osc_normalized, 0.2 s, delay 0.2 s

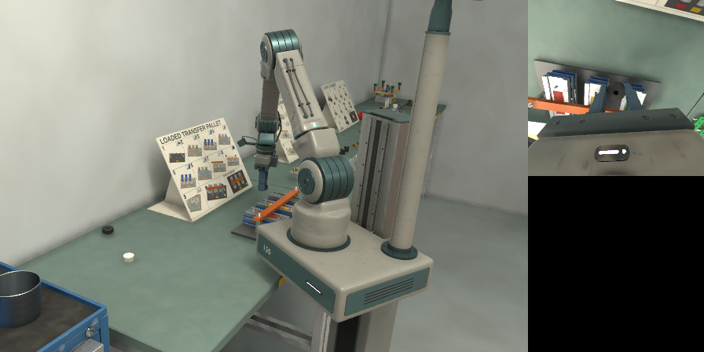R -63 -465 104, 0 0 -100, -69 -72 0, 32. Base. Camera 806 856 691, -52 -79 -33, -85 53 7

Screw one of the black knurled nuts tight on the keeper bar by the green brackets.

[-0.255, 0.045, 0.039, 0.000, 0.000, -0.116, 1.00, 0.000, 0.000, 0.000]
